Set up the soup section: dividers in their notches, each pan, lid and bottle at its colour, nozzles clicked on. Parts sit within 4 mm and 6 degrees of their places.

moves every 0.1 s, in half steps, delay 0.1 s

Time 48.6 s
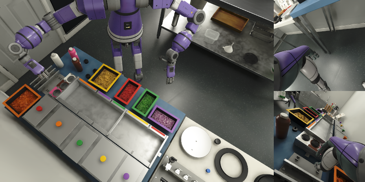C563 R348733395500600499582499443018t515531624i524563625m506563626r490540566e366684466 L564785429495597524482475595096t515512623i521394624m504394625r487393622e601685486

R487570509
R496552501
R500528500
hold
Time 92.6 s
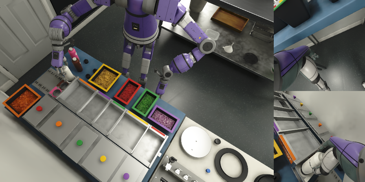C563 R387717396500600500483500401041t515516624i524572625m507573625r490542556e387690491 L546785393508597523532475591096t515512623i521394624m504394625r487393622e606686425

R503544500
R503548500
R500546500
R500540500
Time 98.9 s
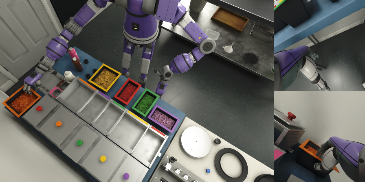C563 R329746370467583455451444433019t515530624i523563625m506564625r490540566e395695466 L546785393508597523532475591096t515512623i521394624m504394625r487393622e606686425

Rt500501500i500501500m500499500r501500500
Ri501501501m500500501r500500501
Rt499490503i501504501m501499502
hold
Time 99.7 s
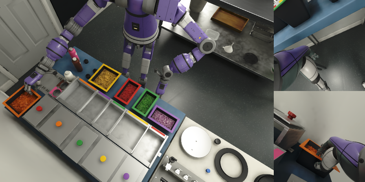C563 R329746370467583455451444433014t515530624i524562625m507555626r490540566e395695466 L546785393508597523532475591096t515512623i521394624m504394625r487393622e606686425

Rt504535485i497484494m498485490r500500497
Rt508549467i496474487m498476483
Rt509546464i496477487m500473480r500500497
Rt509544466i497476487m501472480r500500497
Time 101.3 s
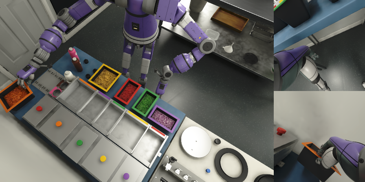C563 R330721370467583455451445433000t517543621i522556624m506552624r490542556e385683477 L546785393508597523532475591096t515512623i521394624m504394625r487393622e606686425

R543406506498496501500
R565422508498496501500
R583436509498496501500
R594456511498494501500
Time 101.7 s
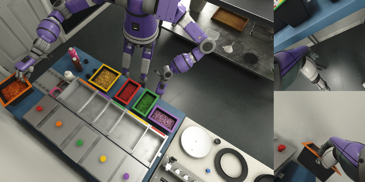C563 R343705372468583454453444432000t517543621i522556624m506552624r490542556e381675485 L546785393508597523532475591096t515512623i521394624m504394625r487393622e606686425

R600472512498494501500
R604490512498494501500t505542469i496473484m498473479r500501500
R606496510498494501500
R606498510498494501500e503510505
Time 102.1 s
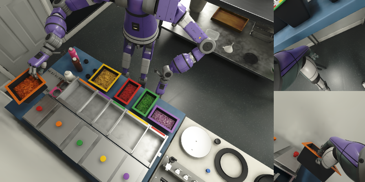C563 R364701374470583453456444430000t517543621i522556624m506552624r490543556e381676490 L546785393508597523532475591096t515512623i521394624m504394625r487393622e606686425

R604498512498494501500e504512499
R604498512497494500500e507518493
R607500512497494500500e511526487
R607500512498494501500t504542469e515532480
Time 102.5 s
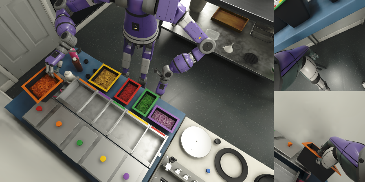C563 R386701377472582451458443429000t517543621i522556624m506552624r490543556e382680489 L546785393508597523532475591096t515512623i521394624m504394625r487393622e606686425

R604502512498494501500e519538474
R599510511498494501500e525544473
R594526511e530548473
R577548509498496501500t504541470m498473478e532550482
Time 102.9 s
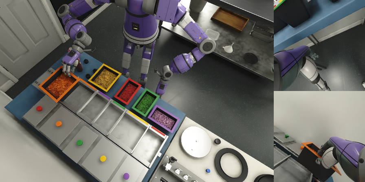C563 R408704379473582450461443428000t517543621i522556624m506552624r490543556e387688483 L546785393508597523532475591096t515512623i521394624m504394625r487393622e606686425

R556570506e529548496
R532582504e526542509
R514578502498498501500e522530514
R504568502e515522514
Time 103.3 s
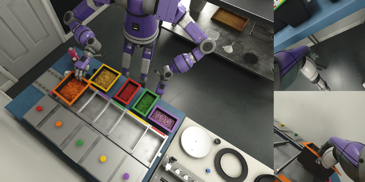C563 R416720380474582449462443427000t517543621i522556624m506552624r490543556e392697484 L546785393508597523532475591096t515512623i521394624m504394625r487393622e606686425

R501548502e511516509
R501522502e506508505
Rt503541471e503502500
R500498500
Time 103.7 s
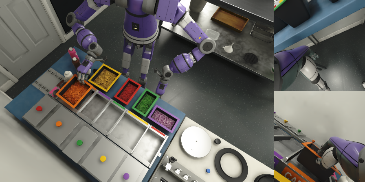C563 R416727380474582449463443427000t517543621i522556624m506552624r490543556e394699485 L546785393508597523532475591096t515512623i521394624m504394625r487393622e606686425

hold
hold
hold
hold
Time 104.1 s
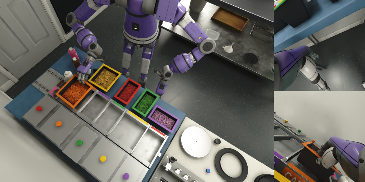C563 R416727380474582449463443427000t517543621i522556624m506552624r490543556e394699485 L546785393508597523532475591096t515512623i521394624m504394625r487393622e606686425

R499496498497500502500
Rt502540471i496473483
hold
hold
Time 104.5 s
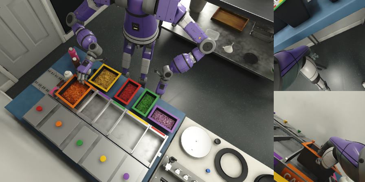C563 R416726379474582449463442427000t516543621i522555624m506552624r490543556e394699485 L546785393508597523532475591096t515512623i521394624m504394625r487393622e606686425

R500504503504500502500
R500512503507498503500
R497516502508496504500t502540472m497472477
R497516502507494507500
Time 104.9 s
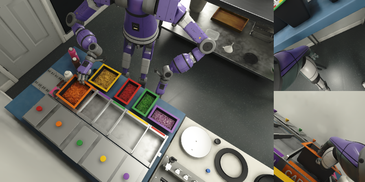C563 R415729380474584452465445424000t516543621i522555624m506552624r490543556e394699485 L546785393508597523532475591096t515512623i521394624m504394625r487393622e606686425

R498512501506496505500
R498510501505496504500
R500506500504498502500
hold
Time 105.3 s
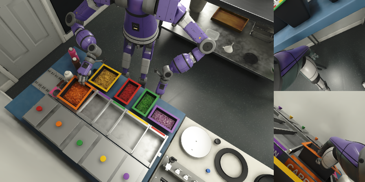C563 R415731380473585456468448420000t516543621i522555624m506552624r490543556e393698484 L546785393508597523532475591096t515512623i521394624m504394625r487393622e606686425

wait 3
R501498502
hold
R501498502
hold
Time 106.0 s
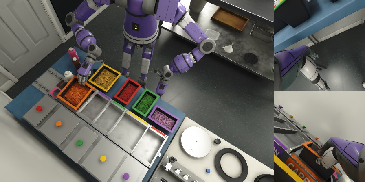C563 R415732380473585456468449420000t516543621i522555624m506552624r490543556e393698484 L546785393508597523532475591096t515512623i521394624m504394625r487393622e606686425

hold
R503510500498500501500
R503520500
R508518497
R511506495497500502500
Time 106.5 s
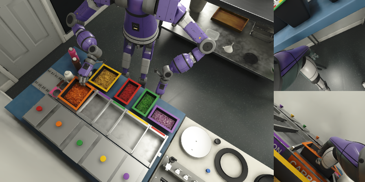C563 R416735380472585456468448421000t516543621i522555624m506552624r490543556e395700484 L546785393508597523532475591096t515512623i521394624m504394625r487393622e606686425

R508506497497500500500
R503510500495500496500
R498510501494500495500
R497512502497502495500t500532481i497478488m498477483
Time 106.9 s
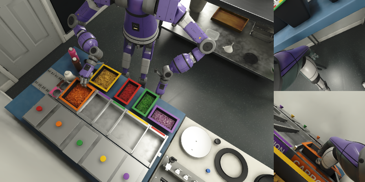C563 R417737380474585454466447422000t516543621i522555624m506552624r490543556e396702485 L546785393508597523532475591096t515512623i521394624m504394625r487393622e606686425

R497506502498502497500t499512495i499492497m499492495
Rt500499500i500501500m500501500
Rt500499500i500501500
R500500500t500499500i500501500m500501500
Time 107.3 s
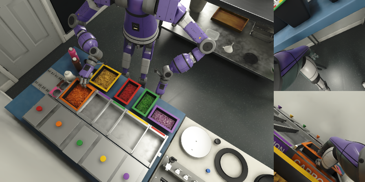C563 R416738380475585453465447423001t517541621i522558624m506554625r490543556e396702485 L546785393508597523532475591096t515512623i521394624m504394625r487393622e606686425

Rt500498499i500501499m500501499
Rt499493501i500506500m500507500r500499502
Rt499484502i501514500m500516499r500499505
Rt498481503i501513501m500514500r500497506
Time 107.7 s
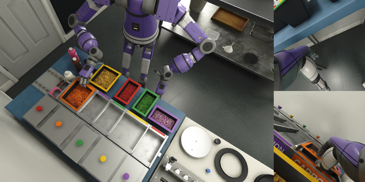C563 R416737380475584453465447423012t516537621i523565624m506562625r490542558e396702485 L546785393508597523532475591096t515512623i521394624m504394625r487393622e606686425

Rt498480504i501506501m500507501r500498506
Rt498480504i500499501r500499505
R502506503t498479504
R502506503t498479503i500498500
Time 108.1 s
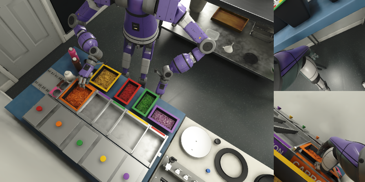C563 R416736379475584452465446423024t515531623i523570625m506570626r490540565e396702485 L546785393508597523532475591096t515512623i521394624m504394625r487393622e606686425

R502506506t498479503
R503504508t499479502
R503504508t499479502
R505504507t499480501
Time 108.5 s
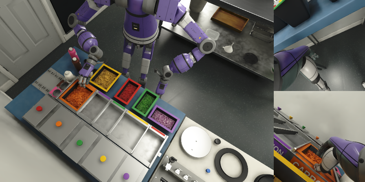C563 R417735380475584452465446423030t515525624i523569625m506570626r490540566e396701485 L546785393508597523532475591096t515512623i521394624m504394625r487393622e606686425

R503502505e496494498
R503502505
hold
Rt500489501
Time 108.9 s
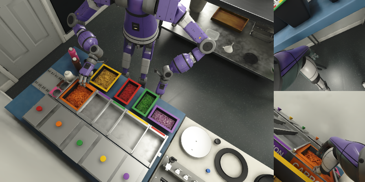C563 R418735381475585453465447423044t514511625i523569625m506570626r490540566e395701485 L546785393508597523532475591096t515512623i521394624m504394625r487393622e606686425

Rt501508500
R500498500t501515500
Rt501514499
Rt500509499
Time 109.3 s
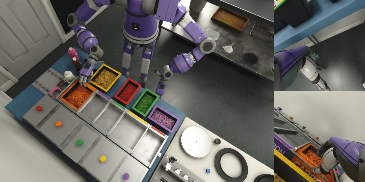C563 R418735381475585453465447423036t515519625i523569625m506570626r490540566e395700485 L546785393508597523532475591096t515512623i521394624m504394625r487393622e606686425

Rt500507499
Rt500508499e514518510
Rt500508498e530534521
R500500497t500509498e537540525
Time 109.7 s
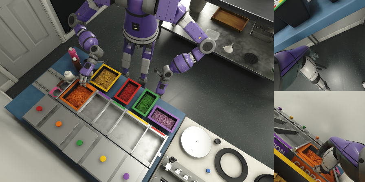C563 R418735381475585453465447423034t515521625i523569625m506570626r490540566e398704487 L546785393508597523532475591096t515512623i521394624m504394625r487393622e606686425

Rt501509498e543540523
Rt501510498e546542523
Rt501511498e537532518
Rt501507499
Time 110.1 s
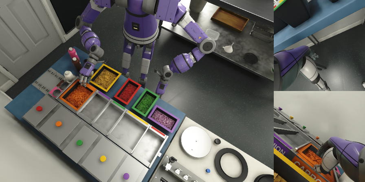C563 R418735381475585453465447423026t515529623i523569625m506570626r490540566e406712491 L546785393508597523532475591096t515512623i521394624m504394625r487393622e606686425

Rt500497501
Rt500494501
hold
R500500500
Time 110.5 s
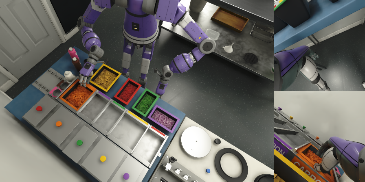C563 R418735381475585453465447423029t515525624i523569625m506570626r490540566e407712492 L546785393508597523532475591096t515512623i521394624m504394625r487393622e606686425

R498488501
R498468501
R491444504
R477424512
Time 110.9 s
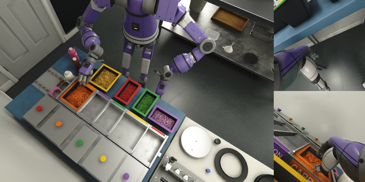C563 R417728381475585453465447423030t515524624i523569625m506570626r490540566e405710491 L546785393508597523532475591096t515512623i521394624m504394625r487393622e606686425

R457426526500498500500
R435440539
R419462548499498498500
R414482552e443410575
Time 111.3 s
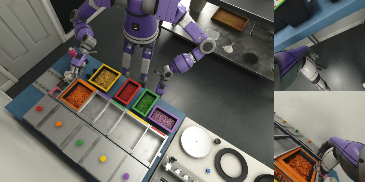C563 R405716389476585452466447423030t515524624i523569625m506570626r490540566e394698500 L546785393508597523532475591096t515512623i521394624m504394625r487393622e606686425

R410492552497498500500e447396577
R410494552e458390572
R414496552e471396563
R422494546500498500500e491428556
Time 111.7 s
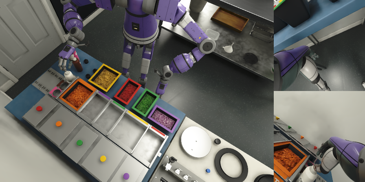C563 R386714400477584451467445423030t515524624i523569625m506570626r490540566e385676515 L546785393508597523532476592096t515512623i521394624m504394625r487393622e606685425

R436508538500498500500e509476547
R460520524
R479522512
hold
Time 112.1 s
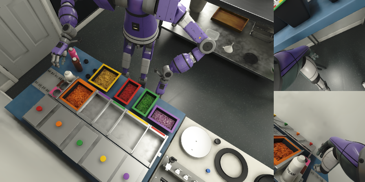C563 R377717406478584450467445423030t515524624i523569625m506570626r490540566e387674522 L546785393508597523532475591096t515512623i521394624m504394625r487393622e606686425

R498504501500500500500
hold
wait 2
B500503500
B499506499
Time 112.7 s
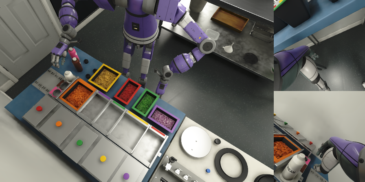C563 R377717406478584450467445423030t515524624i523569625m506570626r490540566e387674522 L546785393508597523532475591096t515512623i521394624m504394625r487393622e606686424

B498509498
B498511497
B498514497
B497517497
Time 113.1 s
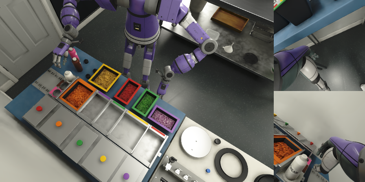C563 R380717406477584450467445423030t515524624i523569625m506570626r490540566e392674522 L549785392508597523533475591096t515512623i521394624m504394625r487393622e610686423

B496519496
B496522496
B495524495
B495527495
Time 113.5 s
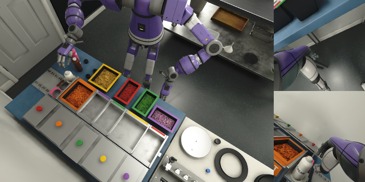C563 R388717406477584451466445423030t515524624i523569625m506570626r490540566e402674522 L557785391508597523534475591096t515512623i521394624m504394625r487393622e619686420

B495529494
B495531493
B494533493
B494534493
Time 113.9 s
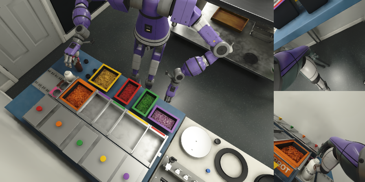C563 R399717406476584451465445424030t515524624i523569625m506570626r490540566e416674522 L568785387509597523535475590096t515512623i521394624m504394625r487393622e631686416

B493536493
B493537492
B493538492
B493539492
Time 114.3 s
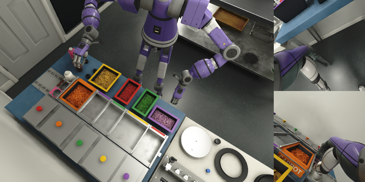C563 R413717406475584452463445425030t515524624i523569625m506570626r490540566e432674521 L581785384509597523537475589096t515512623i521394624m504394625r487393622e645686411

B493540492
B493540492
B492541492
B492540492
